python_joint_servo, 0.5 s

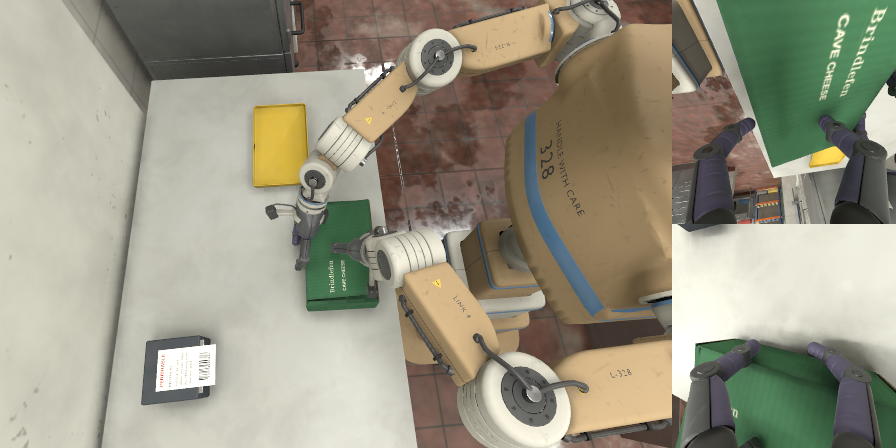R joints 93 -8 -121 43 -39 21 -117, 573 0 65, 27 37 -89, 10 -93 -36, 55, tips 0 -36 146, 0 36 146. L joints 98 10 -102 86 -57 7 -13, 432 8 103, 9 -38 -92, 99 -2 10, 74, tips 0 49 146, 0 -42 147. Torso joints 552. Base. Camera 510 262 867, -3 -38 -93, -100 7 1
right.servo_j([1.629, -0.132, -2.120, 0.745, -0.689, 0.371, -2.036])
right.gripper.move(0.055)
right.move_thumb(0.000, -0.036, 0.146)
right.move_index(0.000, 0.036, 0.146)
left.servo_j([1.708, 0.177, -1.774, 1.508, -0.992, 0.124, -0.224])
left.gripper.move(0.074)
left.move_thumb(0.000, 0.049, 0.146)
left.move_index(0.000, -0.042, 0.147)
torso.move(0.552)
base.move(0.000, 0.000, 0.000)

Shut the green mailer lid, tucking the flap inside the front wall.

right.servo_j([1.629, -0.131, -2.119, 0.747, -0.689, 0.370, -2.035])
left.servo_j([1.675, 0.158, -1.789, 1.453, -0.989, 0.164, -0.247])
left.gripper.move(0.059)
left.move_thumb(0.000, 0.039, 0.147)
left.move_index(0.000, -0.043, 0.147)
